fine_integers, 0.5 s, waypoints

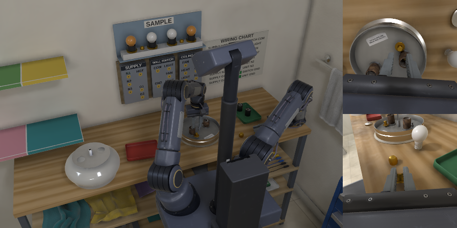R 389 -423 899, 38 85 -36, 91 -41 0, 13. L 466 -108 960, 0 0 -100, 16 99 0, 25. Base. Camera -819 460 2042, 77 -26 -58, -34 -94 -3
38913,-42259,89938,-18317,-11859,-12521,1287,46634,-10806,96010,2559,31309,-3,2494,0,0,0

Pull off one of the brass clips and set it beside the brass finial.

38980,-42264,89393,-18316,-11859,-12519,951,46657,-10796,95999,2559,31310,-4,2494,2,2,3
